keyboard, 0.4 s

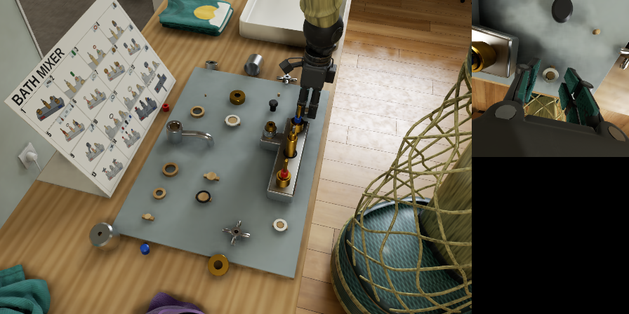R 193 753 790, 0 100 0, 26 0 97, 45. Camera 797, 0 78 63, 100 0 0

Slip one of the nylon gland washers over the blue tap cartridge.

> d1 f5
